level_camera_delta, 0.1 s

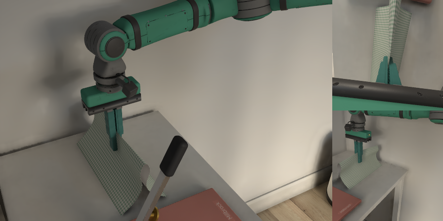R -130 602 774, 0 100 0, -87 0 -49, 2. Camera 1432, 0 55 84, 100 1 0

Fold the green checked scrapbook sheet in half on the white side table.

R500492500499500503503
